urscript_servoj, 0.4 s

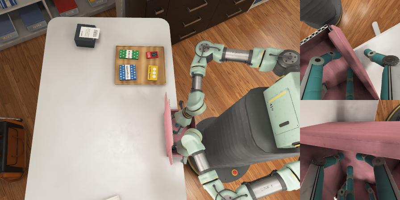R joints 71 27 -94 107 -151 82 93, 505 -38 885, 31 21 -93, -83 53 -16, 35, tips 0 -26 147, 22 13 147, -22 13 147. L joints 72 24 -90 97 -144 110 129, 476 99 886, 0 9 -100, 0 100 9, 61, tips 0 48 147, 29 -17 147, -30 -18 147. Torso joints 437. Base. Camera 746 258 2100, -9 -35 -93, -100 5 8
servoj([1.2329, 0.4650, -1.6352, 1.8604, -2.6421, 1.4290, 1.6257]) # right
rq_move(192) # right
set_thumb([0.000, -0.026, 0.147]) # right
set_index([0.022, 0.013, 0.147]) # right
set_middle([-0.022, 0.013, 0.147]) # right
servoj([1.2540, 0.4136, -1.5627, 1.6946, -2.5206, 1.9177, 2.2450]) # left
rq_move(145) # left
set_thumb([0.000, 0.048, 0.147]) # left
set_index([0.029, -0.017, 0.147]) # left
set_middle([-0.030, -0.018, 0.147]) # left
set_torso([0.437])
set_base([0.000, 0.000, 0.0000])

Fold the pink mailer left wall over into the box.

servoj([1.2122, 0.4646, -1.6396, 1.8477, -2.6534, 1.4111, 1.6299]) # right
rq_move(159) # right
set_index([0.044, 0.026, 0.152]) # right
set_middle([-0.022, 0.013, 0.146]) # right
servoj([1.1150, 0.5799, -1.3529, 1.7691, -2.3931, 1.7068, 2.1877]) # left
rq_move(182) # left
set_index([0.021, -0.013, 0.146]) # left
set_middle([-0.023, -0.013, 0.147]) # left
set_base([0.000, 0.000, 0.0002])
